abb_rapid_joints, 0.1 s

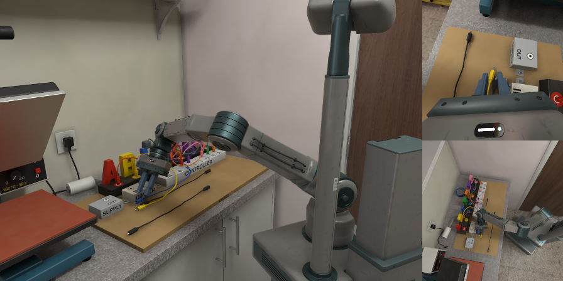R joints 100 -56 115 83 86 91 50, 402 519 79, -34 51 -79, 73 68 13, 21. Torso joints 490. Base. Camera -652 690 568, 89 -36 -29, -38 -92 -2
MoveAbsJ [99.6,-55.7,115.0,83.5,86.0,90.7,50.2], vmax, fine, tool0;
g_MoveTo 20.9;
Set_torso [489.8];
Set_base [0.0,0.0,0.0];

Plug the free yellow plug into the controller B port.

MoveAbsJ [93.9,-57.2,110.9,83.8,83.6,85.2,64.7], vmax, fine, tool0;
Set_base [0.1,0.0,0.0];
